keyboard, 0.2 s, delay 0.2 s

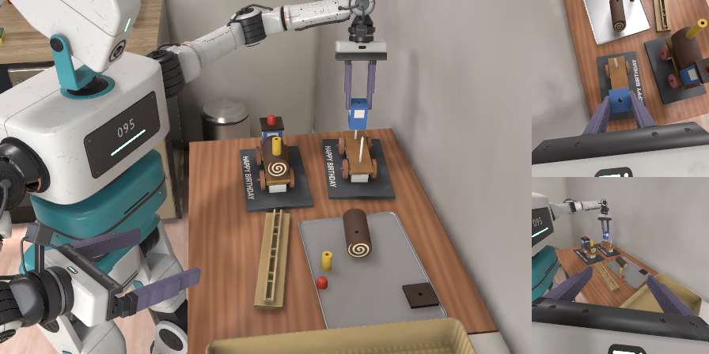R -169 609 610, 63 35 69, 75 -4 -66, 128. L 235 757 1318, -1 94 -35, -100 0 2, 44. Base. Camera 929, -1 60 80, 100 2 0

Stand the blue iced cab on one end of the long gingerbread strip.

L> f11 x1
